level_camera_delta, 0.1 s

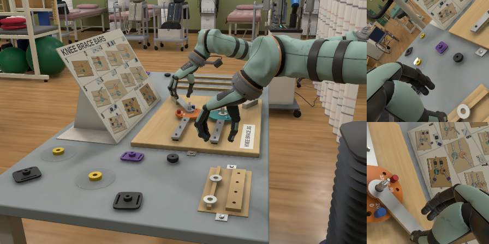R -7 368 1163, -3 100 8, -95 0 -32, 29, tips 13 19 105, 18 60 105, 3 60 106. L 72 312 696, 0 100 0, 97 0 -22, 38, tips 13 -14 105, 21 -64 105, 6 -65 106. Base. Camera 432, 0 37 93, 100 1 0

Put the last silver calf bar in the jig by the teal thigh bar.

R509467508500502500502t500498500i500502500m501502500 L500500500500500500501t500500500i500500500 B500500500
